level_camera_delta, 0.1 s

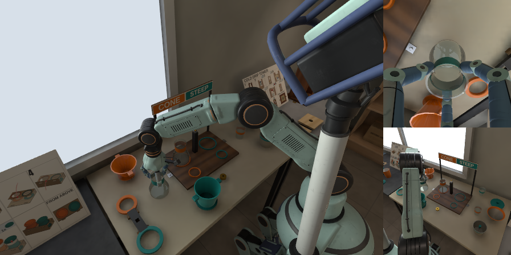R -142 736 562, 0 100 0, -68 0 -73, 48, tips 0 -32 146, 28 16 146, -28 16 146. Base. Camera 841, 0 64 77, 100 0 0

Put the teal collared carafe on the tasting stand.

R512479505499498500485t500514495i483490493m519489492 B500500500
